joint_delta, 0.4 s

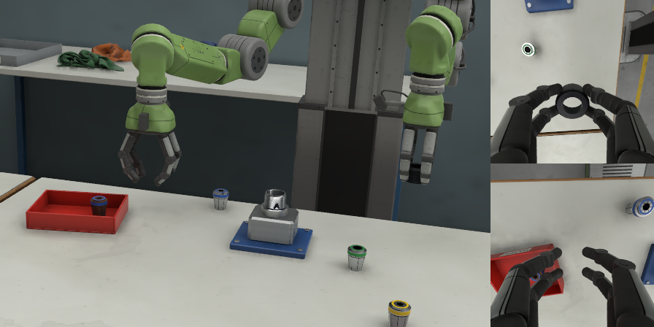R joints 23 -4 43 67 131 132 19, 475 -365 86, 1 -1 -100, 0 100 -1, 30, tips 18 -23 147, 18 23 146, -18 23 147, -18 -23 146. L joints -7 -9 58 66 117 151 117, 495 151 158, 0 0 -100, -99 12 0, 29, tips 19 23 146, 18 -23 146, -18 -24 146, -18 24 146. Torso joints 843. Base. Camera 1787 73 544, -94 -18 -30, -20 98 5

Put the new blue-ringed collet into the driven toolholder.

R406331547646465552558499i500500500m500500500r500499500 L500500500500500500500485t499484494i502523491m502525490r502474490 B500500500
